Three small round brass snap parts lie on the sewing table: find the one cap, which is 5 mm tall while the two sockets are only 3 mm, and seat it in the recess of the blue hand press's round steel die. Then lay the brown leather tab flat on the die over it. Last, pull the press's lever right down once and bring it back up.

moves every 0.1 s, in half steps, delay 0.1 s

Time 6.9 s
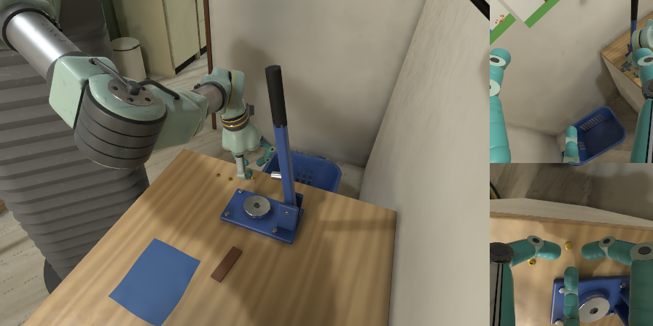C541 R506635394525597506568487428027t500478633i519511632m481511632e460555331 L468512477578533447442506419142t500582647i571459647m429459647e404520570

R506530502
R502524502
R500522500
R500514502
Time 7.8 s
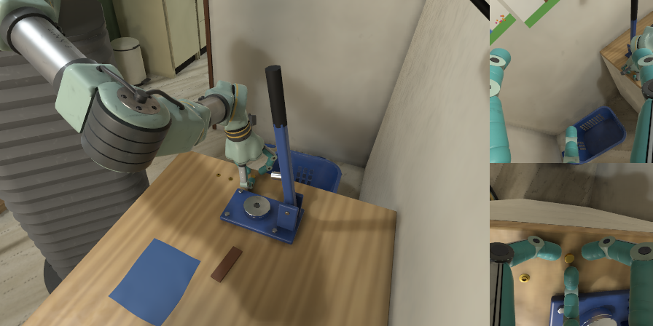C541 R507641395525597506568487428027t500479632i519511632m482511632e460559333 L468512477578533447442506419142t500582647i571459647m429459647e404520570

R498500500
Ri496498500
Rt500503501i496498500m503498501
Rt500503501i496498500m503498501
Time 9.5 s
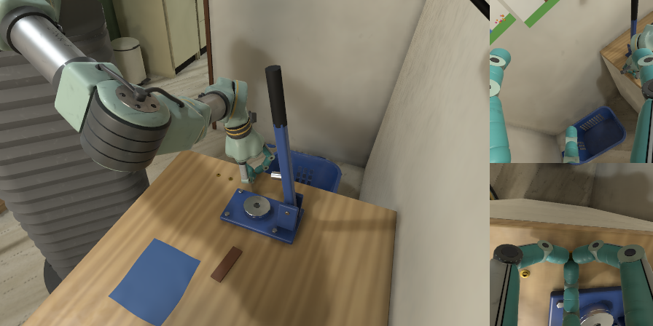C541 R507639395525597506568487428006t500488632i509505633m491505632e460558333 L468512477578533447442506419142t500582647i571459647m429459647e404520570

R498464500
R498474500
hold
hold
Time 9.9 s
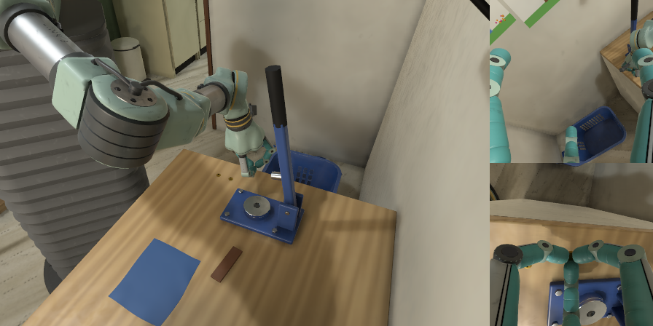C541 R507634395525596506568487428006t500488632i509505633m491505632e460556332 L468512477578533447442506419142t500582647i571459647m429459647e404520570

hold
hold
R496484486502500490500
R496472472504500476500
R496454452504500462500
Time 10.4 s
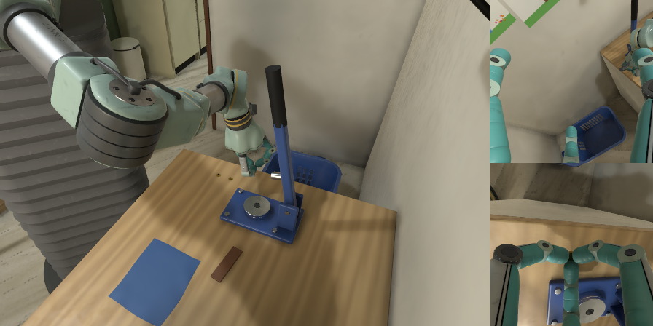C541 R507633394527596507568486428006t500488632i509505633m491505632e460555331 L468512477578533447442506419142t500582647i571459647m429459647e404520570

R494444440506500450500
R490436430504502446500
R484440426504506452500
R474464418502512478500
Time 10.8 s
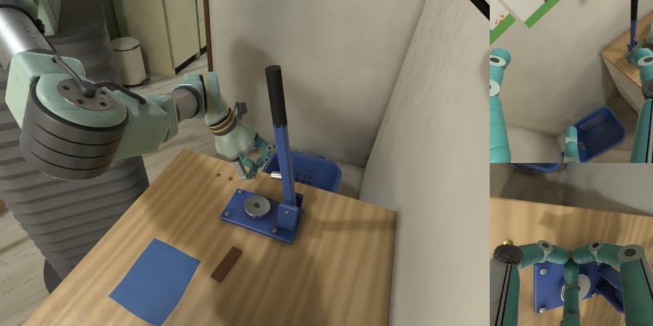C541 R507625384550586508562471427006t500488632i509505632m491505632e451551321 L468512477578533447442506419142t500582647i571459647m429459647e404520570

R468492410504518506500
R466514412504518526500
R468522418504516532500
R474520436502512528500
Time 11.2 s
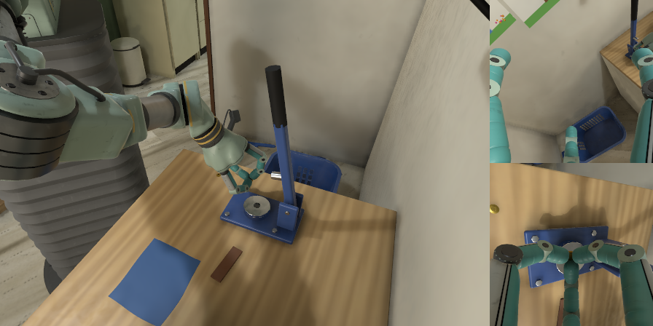C541 R503623371550586506556473422006t500488632i509505632m491505632e442543313 L468512477578533447442506419142t500582647i571459647m429459647e404520570

R480514452502510522500
R486506472
hold
hold
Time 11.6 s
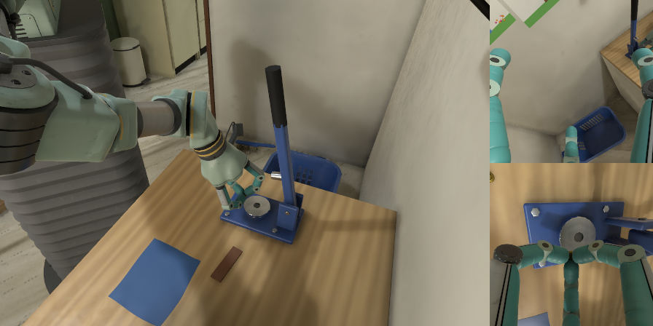C541 R500626364540591505555480419006t500488632i509505632m491505632e440539311 L468512477578533447442506419142t500582647i571459647m429459647e404520570

hold
hold
R508504502
R518512502
R528518504
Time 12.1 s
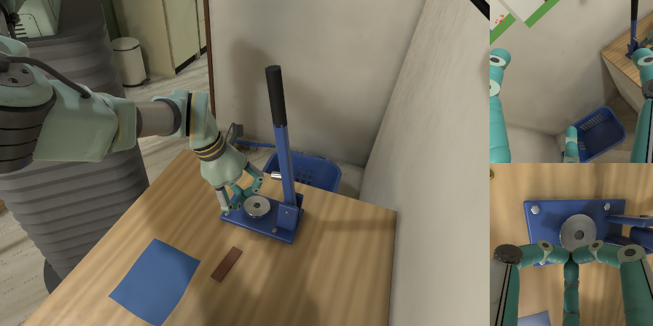C541 R500626363539592505555481419006t500488632i509505632m491505632e440539311 L468512477578533447442506419142t500582647i571459647m429459647e404520570

R530520504498500500500
R528520504
R522518504
R514514502
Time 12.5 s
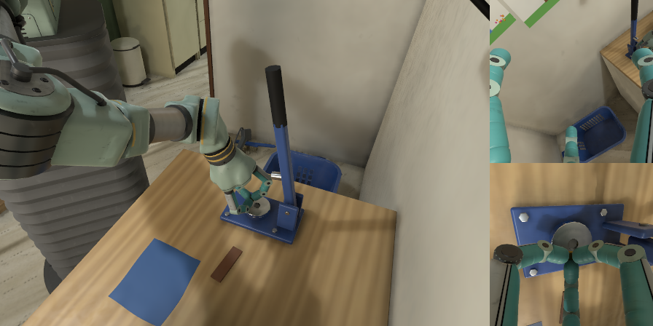C541 R505630364539592504555480419006t500488632i509505632m491505632e442542313 L468512477578533447442506419142t500582647i571459647m429459647e404520570

R508512502
R502510500
R500510502
R498506502
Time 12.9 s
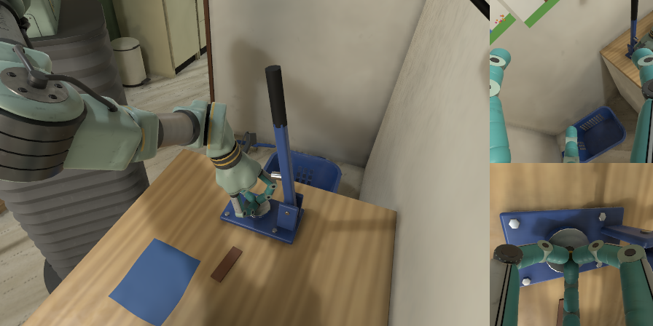C541 R507632364539592504555480419006t500488632i509505632m491505632e444544314 L468512477578533447442506419142t500582647i571459647m429459647e404520570

hold
hold
hold
Rt500501499i498498499m502499499
Rt500499500i499500500m501500500
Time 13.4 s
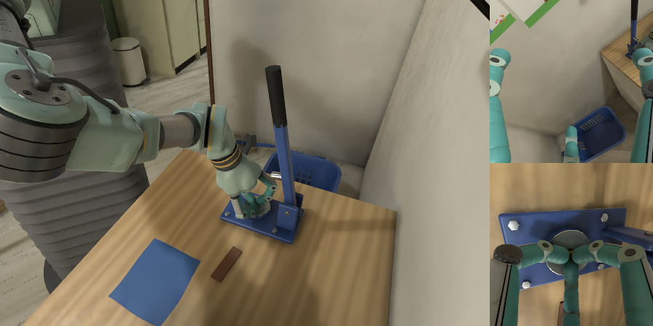C541 R507633364539592504555480419006t500488632i509505632m491505632e444545314 L468512477578533447442506419142t500582647i571459647m429459647e404520570

Rt500498500i501501500m499501500
Rt500497500i503502500m497502500
Rt500496500i504502500m496502500
Rt500492501i508504500m492504500
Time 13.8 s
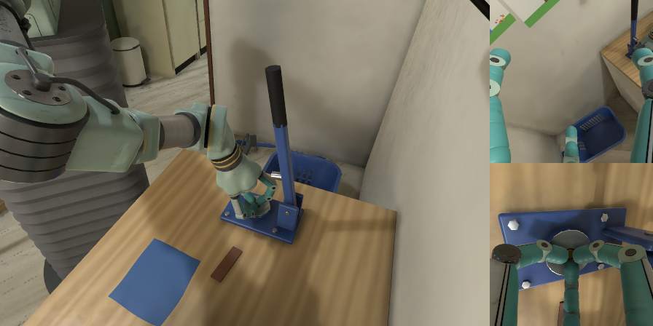C541 R507634364539592504555480419008t500487631i510506632m490506632e444545314 L468512477578533447442506419142t500582647i571459647m429459647e404520570

Rt500491502i506504500m491505501
Rt500492502m492504501
Rt500493502m494503501
hold
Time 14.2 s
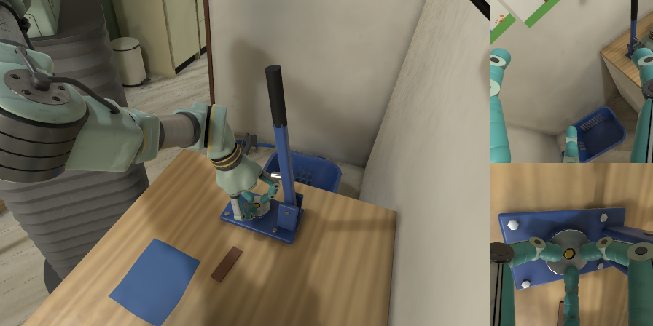C541 R507633364539592504555480419024t500480631i517510633m483510632e444545314 L468512477578533447442506419142t500582647i571459647m429459647e404520570

Rm497501502
Rt500499502m499500502
Rt500502501i498499499m501499500
Rt500504499i495497497m504498498
hold
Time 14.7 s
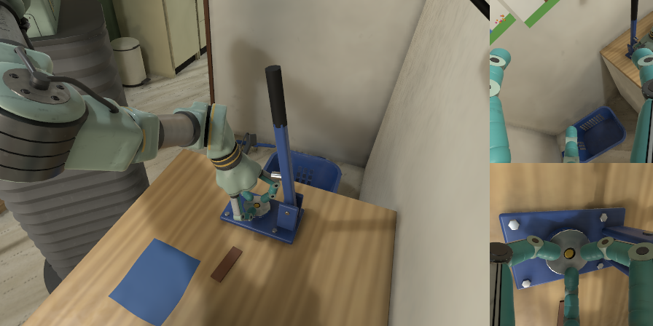C541 R507633364539592504555480419026t500479632i517510632m481511632e444545314 L468512477578533447442506419142t500582647i571459647m429459647e404520570

Rt500503499
R498500500500500500500t500498502i504502502m499500502
Rt500497503
hold
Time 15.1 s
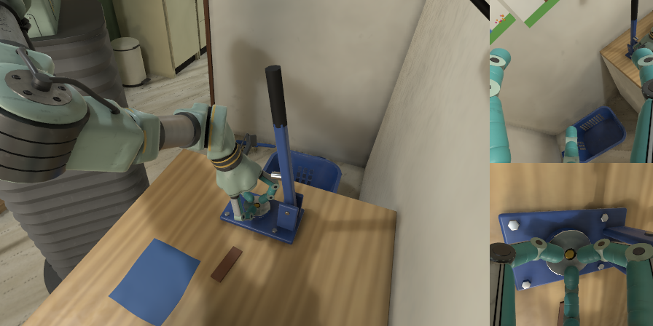C541 R507634364539592504555480419019t500482630i514508630m484509630e444545314 L468512477578533447442506419142t500582647i571459647m429459647e404520570

R494494500t500494503i504502501m496502502
R486488500t500493503m495503502
R474478500t500493503m495503502
R458468498m498501501
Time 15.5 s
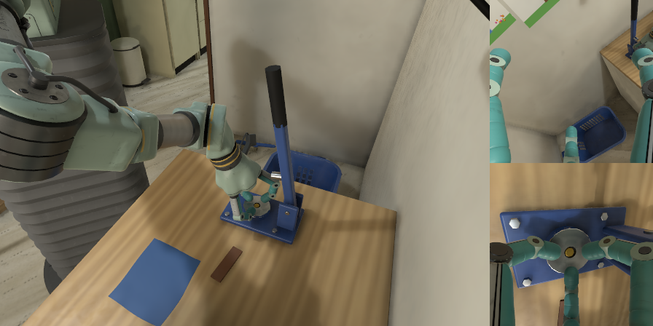C541 R506633364539592504555480419029t500477633i519511633m481511633e444544314 L468512477578533447442506419142t500582647i571459647m429459647e404520570

R448458490498496494500t500493500i505503500m495503500
R444452476496492484500t500496498
R452454460494482472500i504503500
R466458448494472460500t500501499
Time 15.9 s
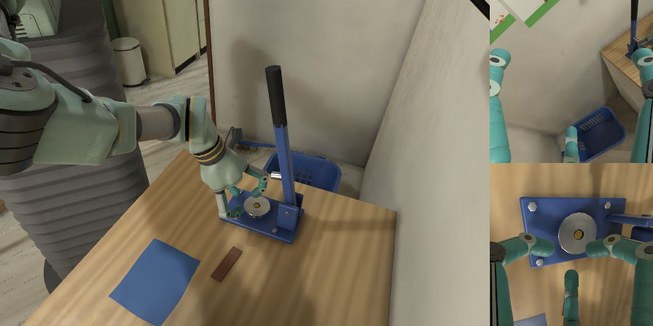C541 R500628362541591504555478420039t500470634i523513633m477514633e439539311 L468512477578533447442506419142t500582647i571459647m429459647e404520570

R480466438496460456500
R490476430498446460500
R488490422502436474500e444442478
R480504412502430494500
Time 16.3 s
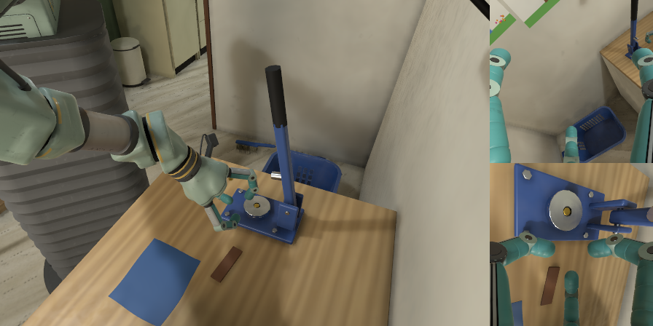C541 R498622352560579513564462433042t500471633i525515633m475515633e430528306 L468512477578533447442506419142t500582647i571459647m429459647e404520570

R472512410502434508500
R468514420500446516500
R468512432498458520500
R470512442496466520500e528476512
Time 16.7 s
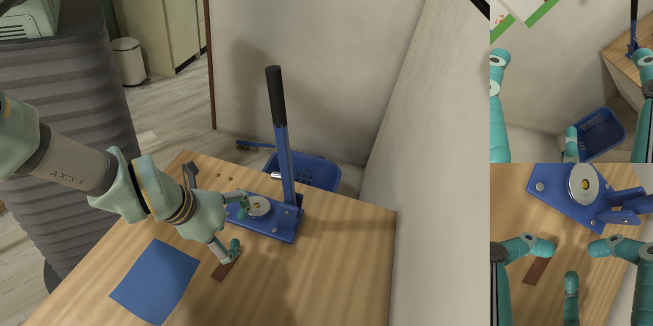C541 R494624339550580532583465458042t500471633i525515633m475515633e425521304 L468512477578533447442506419142t500582647i571459647m429459647e404520570

R474520450496470520500e532496512
R480530460496474518500
R486538474496482514500
R494538490
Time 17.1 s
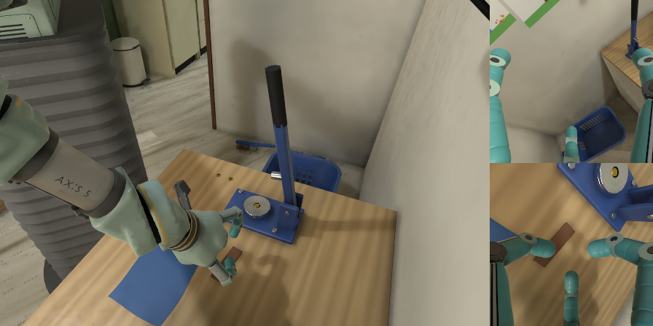C541 R490628332536586537592473472042t500471633i525515633m475515633e429518306 L468512477578533447442506419142t500582647i571459647m429459647e404520570

R500528500498496504500
hold
hold
hold
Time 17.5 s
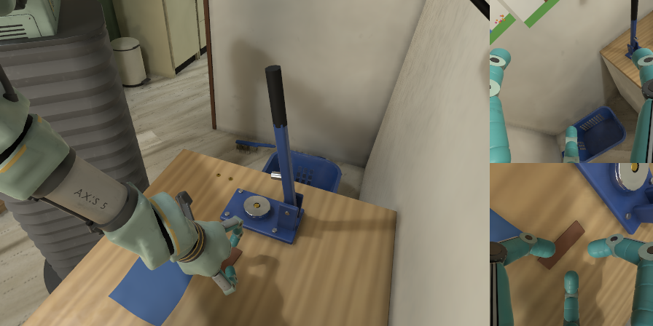C541 R491633331533587537594475475042t500471633i525515633m475515633e432523306 L468512477578533447442506419142t500582647i571459647m429459647e404520570

hold
R498498502
R502508508
R508516516
R510524522
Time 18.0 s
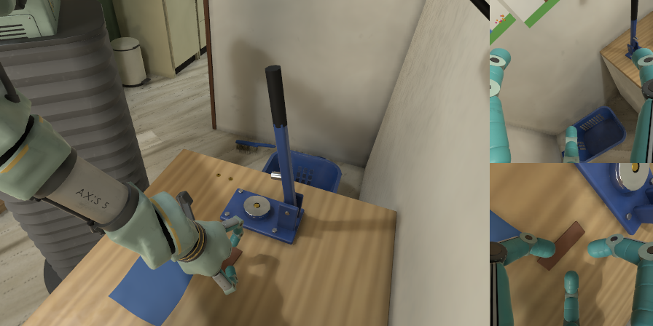C541 R491633332533587537594475476042t500471633i525515633m475515633e432523307 L468512477578533447442506419142t500582647i571459647m429459647e404520570

R510526520
R508524516
R504520510
R502518506
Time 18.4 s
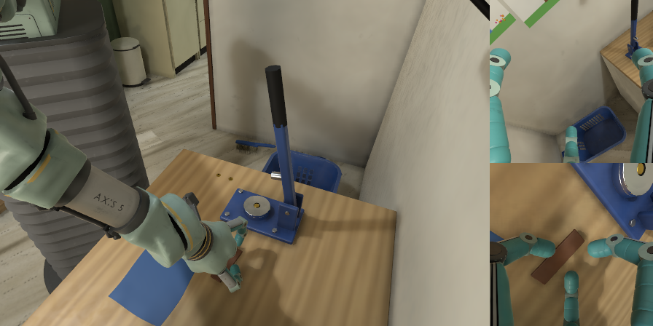C541 R493637335533587537594475475042t500471633i525515633m475515633e433529307 L468512477578533447442506419142t500582647i571459647m429459647e404520570

R500516504
hold
R496506502
Rt500504501i496498500m503498500
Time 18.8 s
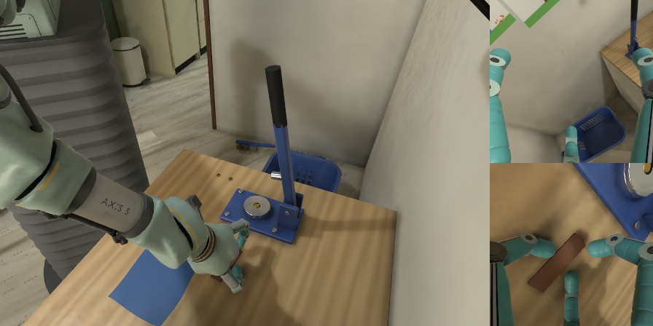C541 R494640335533587537594475475041t500472632i525515633m476515632e433532307 L468512477578533447442506419142t500582647i571459647m429459647e404520570

Rt500512501i490494500m510494500 L500498500
Rt500501500i499499499m501498499
Rt500502499i496497498m503497498
Rt500502498i497498497m503497497
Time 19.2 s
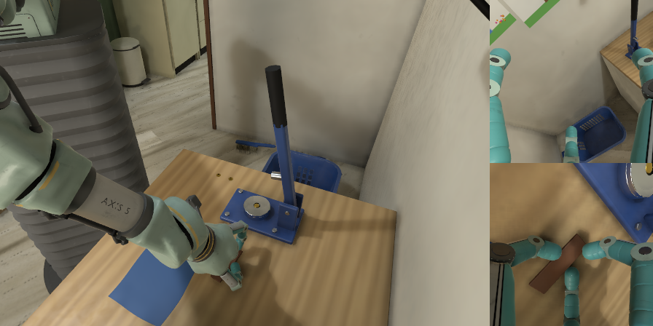C541 R493640335532587537594476475028t500479632i519511633m481512632e433532307 L468512477578533447442506419142t500582647i571459647m429459647e404520570

Rm504498499
Rt500502500m503498499
R498494500t500503500m503497499
R498486500i499499500
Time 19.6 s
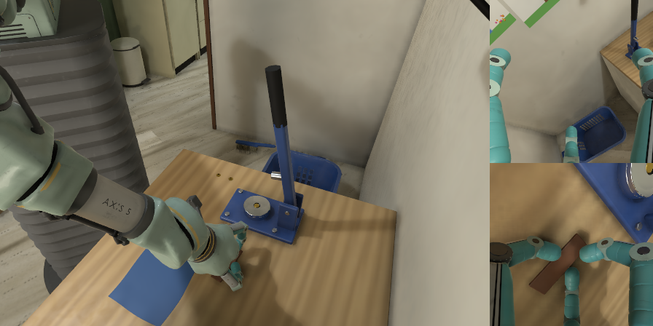C541 R493640336532587537594476475025t500479631i516509630m482512631e433532307 L468512477578533447442506419142t500582647i571459647m429459647e404520570

R498476500m503496498
R496466500t500502499i500500501m502497499
R496458502i501501501m501497499
R496456500
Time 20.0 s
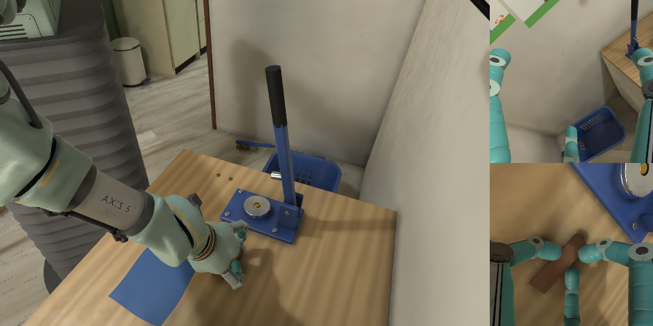C541 R494638335533587537594475475024t500479632i516509630m482512632e433530307 L469512477578533447442506419142t500582647i571459647m429459647e404520570

R496466502
hold
hold
hold
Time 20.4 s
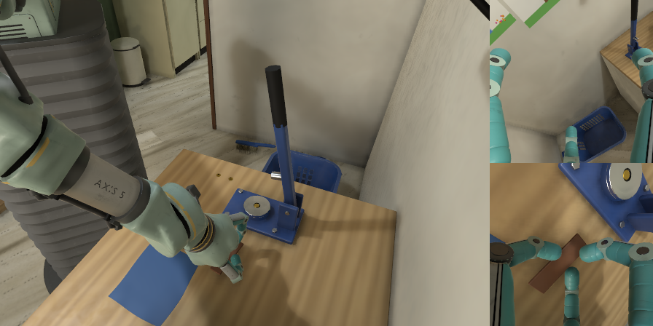C541 R494633336533587537594475475025t500479632i516510631m482511632e433525307 L468512477578533447442506419142t500582647i571459647m429459647e404520570

hold
hold
hold
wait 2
R496496498
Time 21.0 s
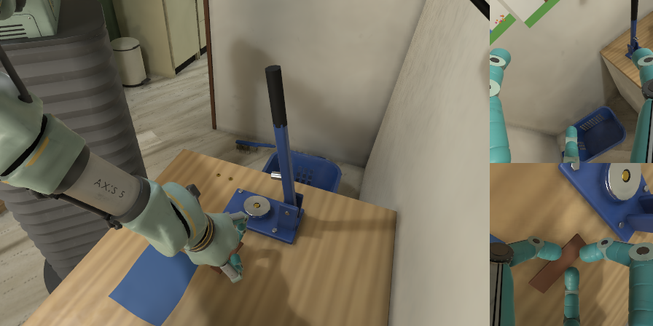C541 R494633336533587537594475475025t500479632i516510631m482511632e433524307 L468512477578533447442506419142t500582647i571459647m429459647e404520570

hold
hold
hold
R500484516502506494500
R504470534504514488500
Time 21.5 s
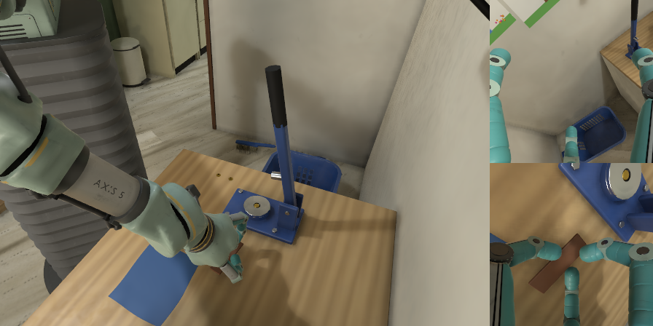C541 R493633335533587537594475475025t500479632i516510631m482511632e433524307 L468512477578533447442506419142t500582647i571459647m429459647e404520570

R508454556508522480500
R510444570510530474500
R510440586510536470500
R508440602506544470500
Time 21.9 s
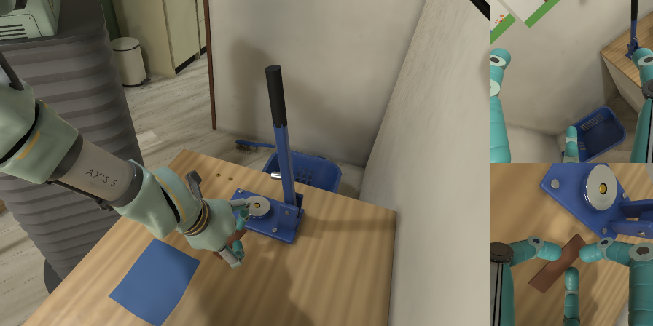C541 R495628342543583536589469466025t500479632i516510631m482511632e431521306 L469512477578533447442506419142t500582647i571459647m429459647e404520570

R508454608502546478500
R510480598500542496500
R514508578498534514500
R526528552498522528500
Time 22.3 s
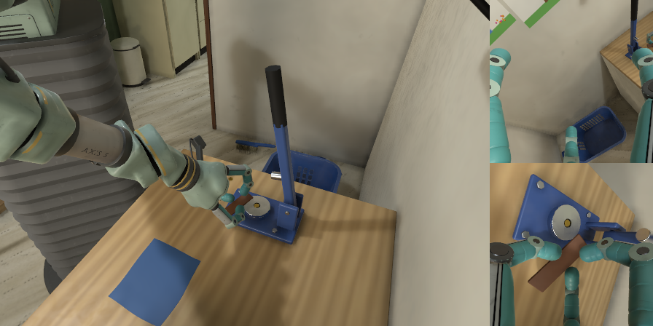C541 R498620357561575527574459446025t500479632i516510631m482511632e431524306 L468512477578533447442506419142t500582647i571459647m429459647e404520570

R538540528500510534500
R546540518502502530500
R548534518504498522500
R540528520
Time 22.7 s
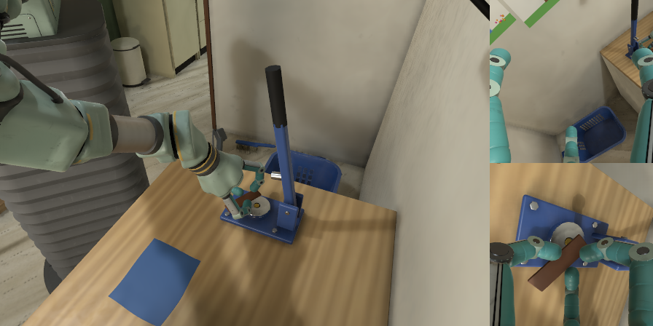C541 R503626363551584520574470440025t500479632i516510631m482511632e435536308 L469512477578533447442506419142t500582647i571459647m429459647e404520570

R530522518
R518518512
R510514506m501498500
R504510502t500501500m500499500
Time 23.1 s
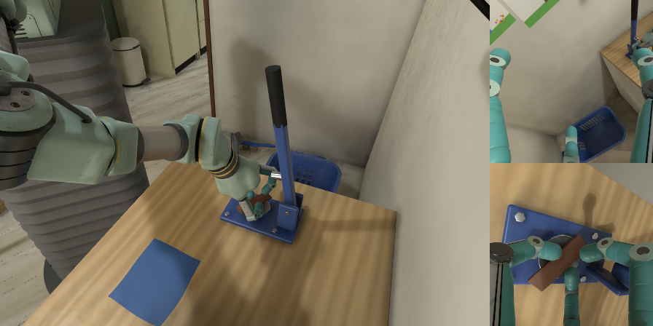C541 R509630366546586522576475440025t500479632i516510631m482511632e438544311 L469512477578533447442506419142t500582647i571459647m429459647e404520570

Rt500499500m499500500
Rt500498500i502501500m499501499
Rt500496500i503502500m497502500
R496498502t500495500i505503501m497502500
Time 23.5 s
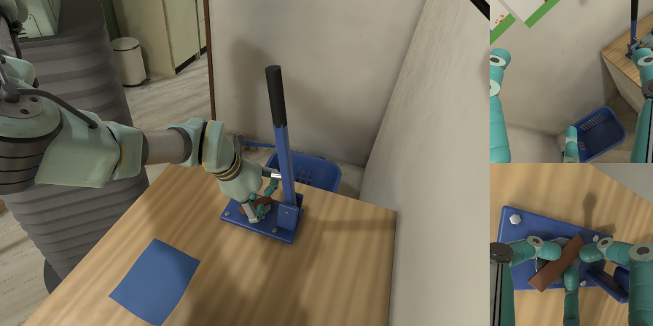C541 R510632366546586522576475440027t500478632i517510631m481511632e438546311 L468512477578533447442506419142t500582647i571459647m429459647e404520570

Ri505503501m497501500
Ri504502501m498501500
Ri502501501
hold
